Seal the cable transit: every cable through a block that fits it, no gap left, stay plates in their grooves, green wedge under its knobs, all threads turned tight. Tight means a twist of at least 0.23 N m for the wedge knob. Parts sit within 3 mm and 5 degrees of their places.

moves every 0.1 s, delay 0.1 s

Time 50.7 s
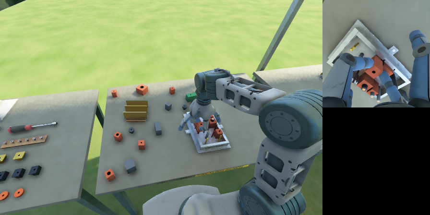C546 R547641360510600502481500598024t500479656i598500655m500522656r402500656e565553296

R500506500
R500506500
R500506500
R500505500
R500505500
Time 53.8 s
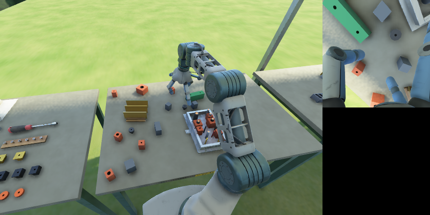C546 R526636425495599515408501461072t500454658i624500638m500546658r376500638e549572346

R486511542505499503500e487525532
R492513525
R497511511
R499506503
hold
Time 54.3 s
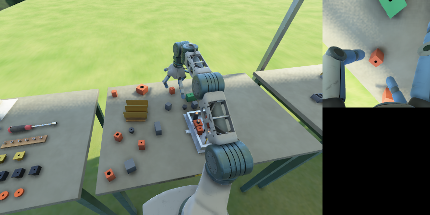C546 R520642443491598520410500457072t500454658i624500638m500546658r376500638e543583360

hold
R500500500
hold
R500504501t500512500m500488500
R499511502500499500500
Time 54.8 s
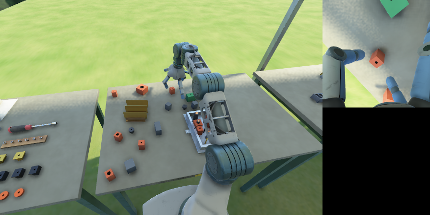C546 R520642443491597520409500458072t500455658i624500638m500546658r376500638e544583360

R499516502500498501500t500512500m500488500
R500518502t500513500m500487500
R501515501t500512500m500488500
R500510500t500503499m500496499
Rt500505498i499500501m500492497r502500502
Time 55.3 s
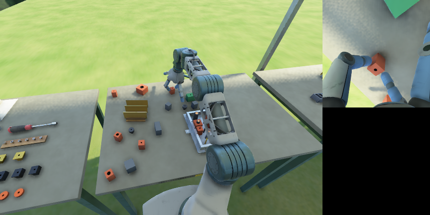C546 R520650444490597520410499456031t500476658i624500638m500526658r376500638e544585361

Rt500503500i500500499m500495500r500500501
R500500500t500504499i499500500m500494498r501500501
Rt500507497i496500503m500490496r505500505
R500498500t500511495i494500505m500484492r507500506
R500493500t500510495i494500505r507500506
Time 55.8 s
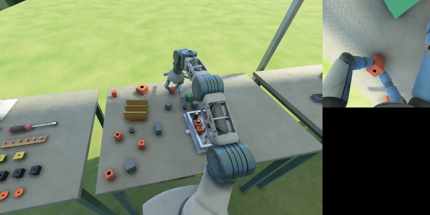C546 R520651444490597520410499456025t500478656i620500641m500522656r380500642e544585361

R500486500500503500500t500510496i493500505r507500505
R500480499499508501500i493500505m500484492r507500505
R502476496498516502500i493500505r507500505
R504477491497526503500i493500504r507500505
R507479486496532504500i493500504r507500505
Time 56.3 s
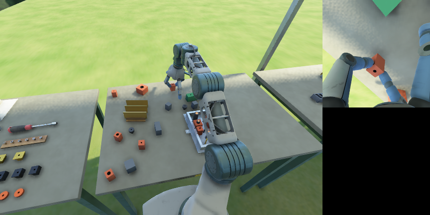C546 R521642443491598520404497472024t500479656i612500647m500522656r389500649e543582360

R509482481496534504500i494500504r507500504
R511485477496534504500r503500502e508484480
R513488473496533504500i496500502
R515491470497533503500i495500503r502500501
R516493467497534502500i495500503r501500500
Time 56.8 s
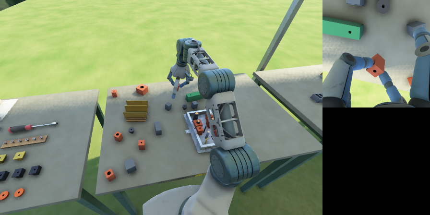C546 R527634430496598518408489539024t500479656i603500652m500522656r396500653e547571348

R517494463497534502500
R520495460497534502500i496500502r501500500
R523496454497533501500r504500502
R525497448497532499500
R527499443498529498500r504500502
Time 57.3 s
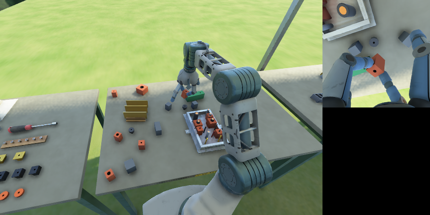C546 R538631407504599514448490585024t500479656i598500655m500522656r399500654e554559329

R528500442498525497500
R529500441497520497500
R528500441497515496500
R529500441497510495500
R529500441497506494500
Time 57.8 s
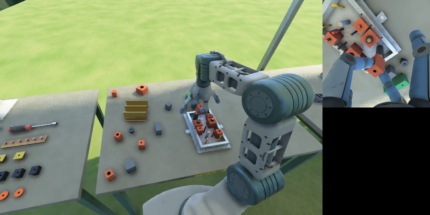C546 R552632379513599510477493597024t500479656i598500655m500522656r401500655e562552309

R526501446497504495500
R522502453497502495500
R516504466497500496500
R509507482
R503506493498500499500
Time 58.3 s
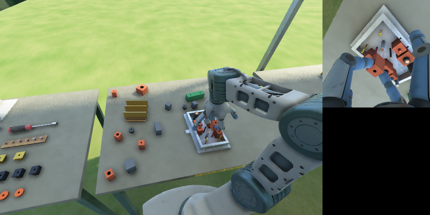C546 R564633355522597506482498598024t500479656i598500655m500522656r401500655e570549288

R500503498
hold
hold
hold
R500500500
R501501500500499500500
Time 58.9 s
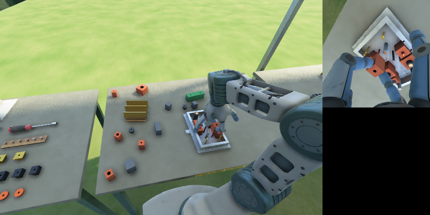C546 R564634354522597504482500598024t500479656i598500655m500522656r401500655e570549288

R501502500500498500500
R501504500
R500505500
R500506500
R500506500
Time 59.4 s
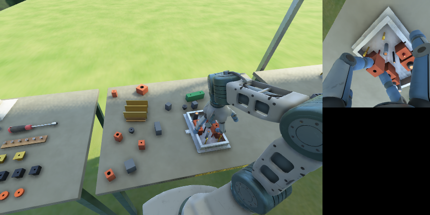C546 R564636354522597505481500598024t500479656i598500655m500522656r401500655e570549288

R500506500
R500505500500500501500
R500505500
R500506500
R499506500
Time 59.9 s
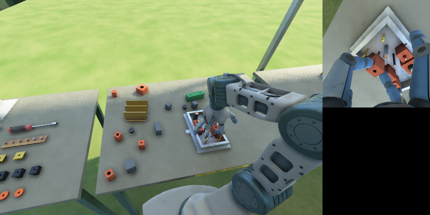C546 R564639354521598505481499598024t500479656i598500655m500522656r401500655e570549289

R500506500
R500506500
R500506500
R500505500
R500505500
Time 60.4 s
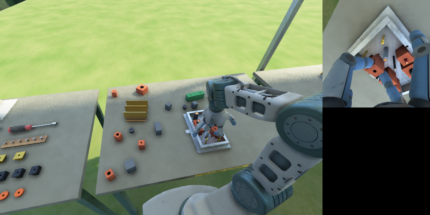C546 R564643354521598505481500598024t500479656i598500655m500522656r401500655e570549290

R500506500
R499506500
R499506500
R499505500
R500505500
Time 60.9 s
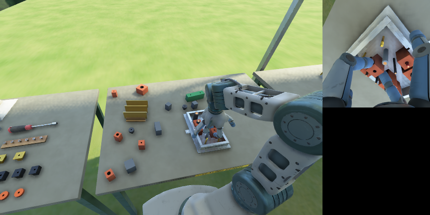C546 R564646354521598505481500598024t500479656i598500655m500522656r401500655e569549291

R499506500
R499506500e498504501
R499506500
R499505499
R499505500
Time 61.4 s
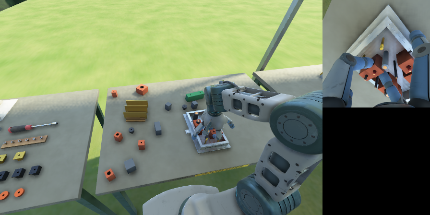C546 R564649354521598505481499598024t500479656i598500655m500522656r401500655e568550292

hold
hold
hold
R500498500t500505498m500492497
R500495500t500501500m500501500
R499487500t500498500m500502500
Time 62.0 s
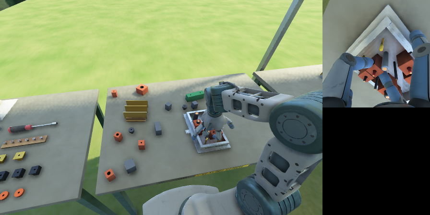C546 R564649354521598505481499598025t500478657i598500655m500523657r401500655e568550292

R496479500500501500500t500496500m500504500
R482474500500503500500t500488500i507500496m500510500r493500496
R464474500500506501500t500478501i514500492m500521501r485500491
R447482500500508502500i520500488r483500489
R437492500501509502500t500488500i517500489m500513500r483500488
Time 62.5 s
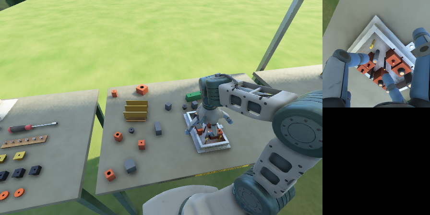C546 R551637354520598504488498599062t500458658i610500649m500540658r390500649e567549292

R433498499500510502500i511500492m500506500r488500491
R432500499500510503500i508500494
R432500499500509503500r495500496
R432500500500509503500i504500497
R432500500500510503500e465511521
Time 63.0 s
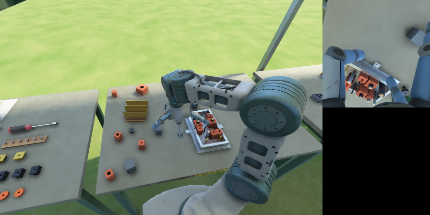C546 R515636354517599501506498600072t500454657i623500639m500546657r377500639e552551305

R433500500500510503500e463514520
R433500499500509503500
R432501501500509503500
R432501501500509504500
R433500500501510504500
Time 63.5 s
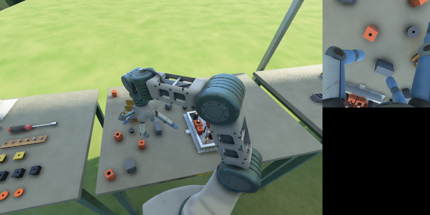C546 R480636353513599499524498597072t500454657i624500638m500546657r376500638e531559316

R433501500500510503500
R433503500500509503500e451526518
R441507501500508503500
R454511501500507502500
R472513501500505502500
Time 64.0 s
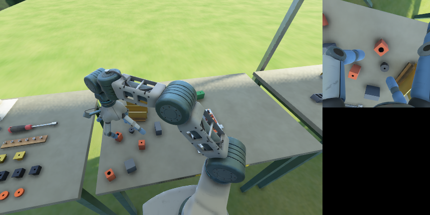C546 R450638353509600497538499593072t500454657i624500638m500546657r376500638e511569323

R488513501
R498508501
hold
hold
hold
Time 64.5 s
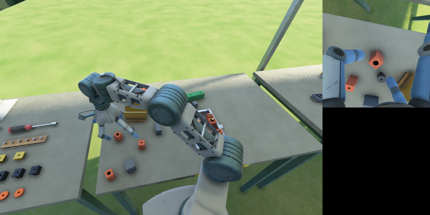C546 R445642353508600497541500591072t500454657i624500638m500546657r376500638e505573326

hold
hold
R500507500t500505500m500494500
R499514500500499500500t500511500m500488500
R499518500500498500500t500511500m500488500
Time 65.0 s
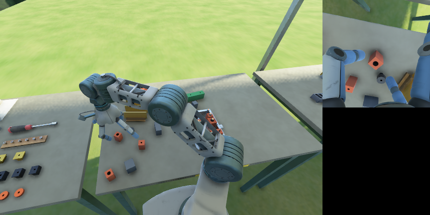C546 R444645353508600497540500592063t500459657i624500638m500541658r376500638e505574326

R499517501t500511500m500488500
R500512500t500511500m500488500
R500507500t500511500m500488500
Rt500501500m500497499
Rt500505498i499500501m500491497r501500501
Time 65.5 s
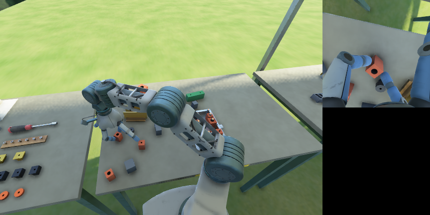C546 R444651353508600497539500592031t500475657i624500638m500525657r376500638e504576326

Rt500501499i500500499m500498499r500500499
R500499500t500507498i499500501m500491497r501500501
R500495500t500509497i495500505m500487495r505500505
R500490500t500511496i493500506m500484493r507500506
R503478501500502500500
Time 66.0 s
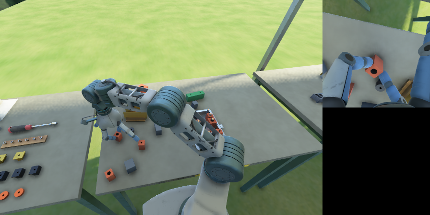C546 R444649353508600497539500592024t500477656i620500642m500521656r380500642e505575326

R509468503500505500500i493500505m500484492r507500505
R526464508500509500500i493500505r507500505e522487498
R543469514500512500500i493500505r507500505e535485496
R554477517500513500500i493500505r507500505e543484495
R558485518500513500500i493500505r507500505e543484494
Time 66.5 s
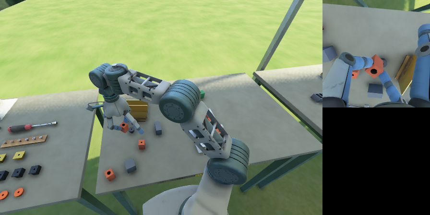C546 R460633358506600496554500584024t500478656i610500649m500521656r390500649e518567325

R559493519500513500500i493500504r507500504e542488493
R560496520500513500500e540490493
R561498520500513500500e538490493
R560499519500513500500i497500502r503500502e534493494
R560499519499513500500i496500502r504500502
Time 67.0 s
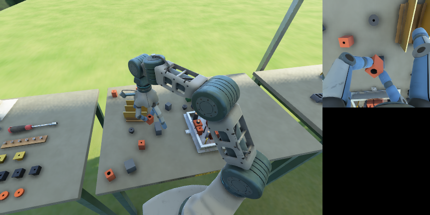C546 R492631368505600495572500569024t500478656i603500654m500521656r397500654e539562320

R560500519499513500500
R560500520500514499500i499500500r501500500
R560500519500514499500i499500500r501500500
R560500519500513499500i498500501r502500501
R560500520500513500500
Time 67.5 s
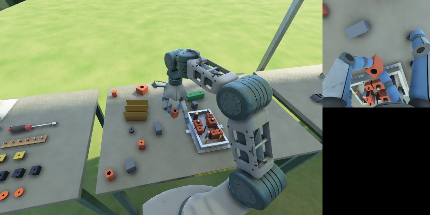C546 R523631378503600493587500550024t500478656i599500655m500521656r401500655e554560319

R559500519500513500500e523506503
R559499519500513499500
R560500519500513499500
R558501520500513499500
R552502517500512500500
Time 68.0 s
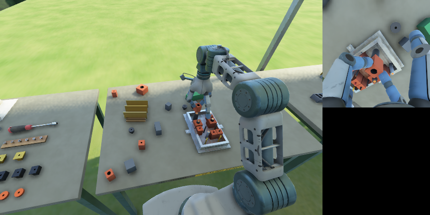C546 R555631388502600492596500528024t500478656i597500656m500521656r403500656e566563323

R541503513500509500500
R525505508500506499500
R511506505500503499500
R503505501
hold
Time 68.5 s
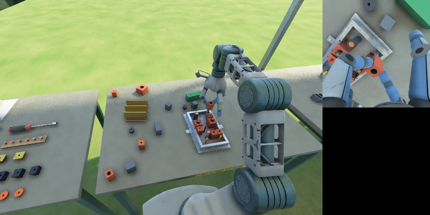C546 R567634392501600492598500518024t500478656i597500656m500521656r403500656e570565326

hold
hold
hold
hold
R499500501499500500500
R499501502498501500500
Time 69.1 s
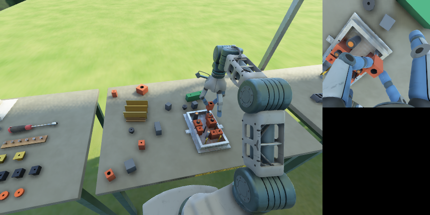C546 R567634392501600491598500518024t500478656i597500656m500521656r403500656e570565326

R499503502498501500500
R500505501499500500500
R500506499
R500506499
R500506500
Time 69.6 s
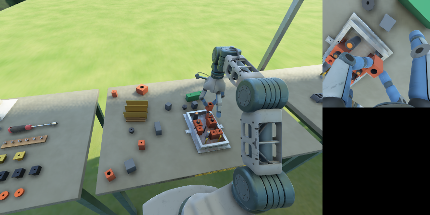C546 R567636393501599489598500517024t500478656i597500656m500521656r403500656e569566328

R500506500
R500506500
R500505500
R500505500
R500506500
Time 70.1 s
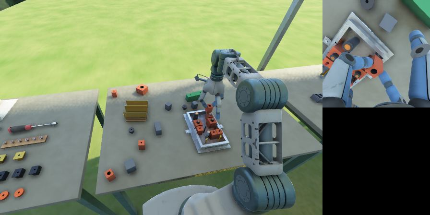C546 R567639393501599489598500518024t500478656i597500656m500521656r403500656e570567328

R500506500
R500506500
R500505500
R500505500
R500506500
